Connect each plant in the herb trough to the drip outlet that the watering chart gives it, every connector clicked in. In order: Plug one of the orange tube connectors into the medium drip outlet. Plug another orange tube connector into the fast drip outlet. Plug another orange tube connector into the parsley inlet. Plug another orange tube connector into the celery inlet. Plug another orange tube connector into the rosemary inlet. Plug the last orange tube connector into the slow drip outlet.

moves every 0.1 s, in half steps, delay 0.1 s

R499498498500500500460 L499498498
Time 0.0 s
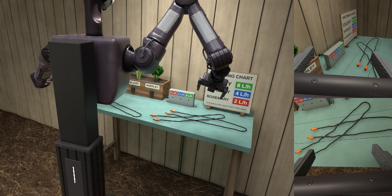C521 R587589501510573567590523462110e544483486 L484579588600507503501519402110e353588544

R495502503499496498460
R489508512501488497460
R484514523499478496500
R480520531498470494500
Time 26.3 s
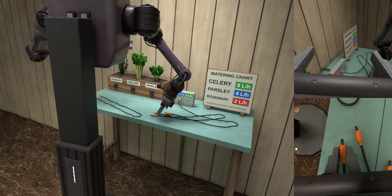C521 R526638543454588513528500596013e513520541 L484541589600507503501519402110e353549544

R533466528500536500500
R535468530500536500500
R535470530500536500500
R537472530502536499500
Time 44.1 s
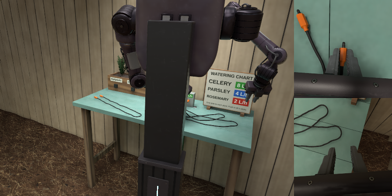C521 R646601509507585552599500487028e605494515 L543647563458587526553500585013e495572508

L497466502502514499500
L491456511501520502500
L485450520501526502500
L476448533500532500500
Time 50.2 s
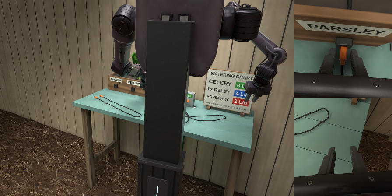C521 R646601509507585552599500487028e605494515 L516637630525584548589500454028e473563524

L494468485500498500500
L499460469500490500500
L503462454499480498500
L508468444499472498500
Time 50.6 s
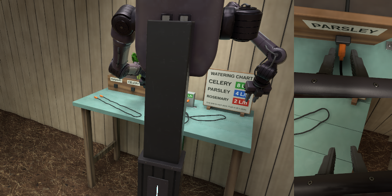C521 R646601509507585552599500487028e605494515 L516631627524584549590500457028e469565520

L512474436498466501500
L515480432497464499500
L516486434499464498500
L511494449499464498500
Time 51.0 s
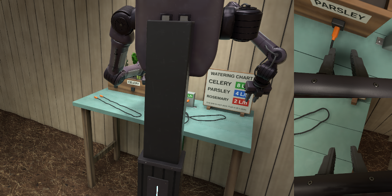C521 R646601509507585552599500487028e605494515 L518625614512584552598499480028e465571508

L504498463497464499500
L503500469498464501500
L504500466500464500500
L504500463499464498500
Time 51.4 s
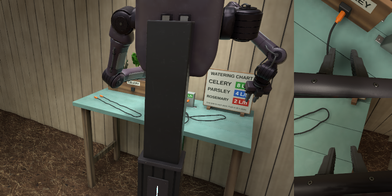C521 R646601509507585552599500487028e605494515 L520625604498585552600498508028e464572505

L505500461497464499500
L505502461498464501500
L505502461500464500500
L505502461499464498500
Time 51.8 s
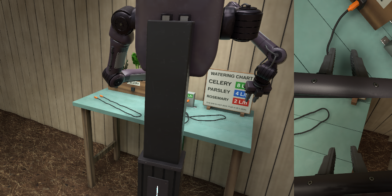C521 R646601509507585552599500487028e605494515 L521625597486586549595498532028e464571507

L506502459497464499500
L505504458497464499500
L505504458497464499500
L506502459497464499500
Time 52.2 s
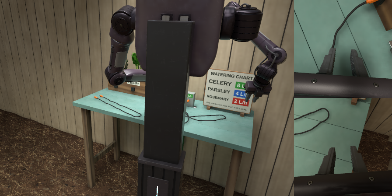C521 R646601509507585552599500487028e605494515 L523626587472586542580498559028e466570510

L506502462499464498500
L504502463499464498500
L504502463498464501500
L505506458498464501500
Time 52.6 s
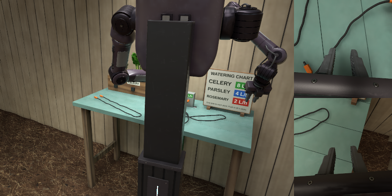C521 R646601509507585552599500487028e605494515 L524627579463587532561497579028e470570513

L510508450497464499500
L511510442497464499500
L515512437499464498500e528504498
L512516436499462498500e527504496
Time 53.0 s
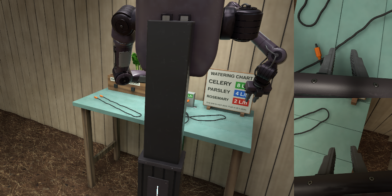C521 R646601509507585552599500487028e605494515 L526629569455588519537499593028e475571513

L511516442497464499500
L509512453497472499500
L506508467499480498500
L502504482500490500500
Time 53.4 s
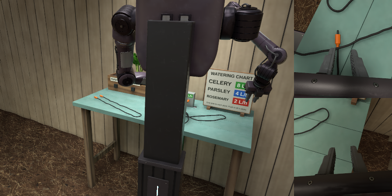C521 R646601509507585552599500487028e605494515 L529632557453588507513500599028e479572511

hold
hold
hold
hold
L488510501499500498497
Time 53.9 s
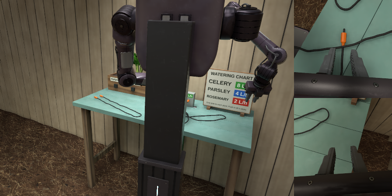C521 R646601509507585552599500487028e605494515 L530633554453588503507500600028e480572511

L474524501
L461540500
L455548501500502500500
L462544501
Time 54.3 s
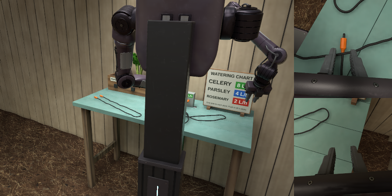C521 R646601509507585552599500487028e605494515 L524639555453588503507501600025e478573508

L477534501
L488524501502500499500
L494516499
L496506498
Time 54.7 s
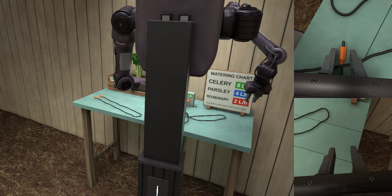C521 R646601509507585552599500487028e605494515 L519647555453588503508500600025e477575504

hold
hold
L499500498500500500475
hold
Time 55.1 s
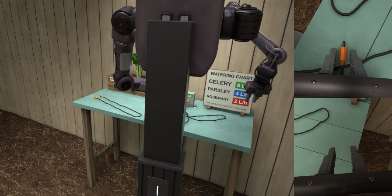C521 R646601509507585552599500487028e605494515 L519647555453588503508500600025e477575503

hold
hold
hold
hold
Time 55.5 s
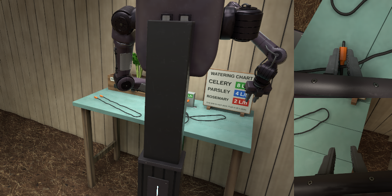C521 R646601509507585552599500487028e605494515 L519647555453588503508500600014e477575503

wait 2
L497482499
L498466501500502500500
L496460508500508500500
L494458516500516500500
